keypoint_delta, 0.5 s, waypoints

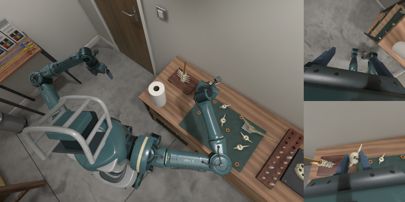R 237 806 404, 44 67 60, 80 1 -59, 33. L -432 779 510, 0 100 0, 95 0 -30, 110. Base. Camera 1032, -13 92 37, 99 14 0

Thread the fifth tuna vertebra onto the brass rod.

R442472585561500461528500442 L500500500
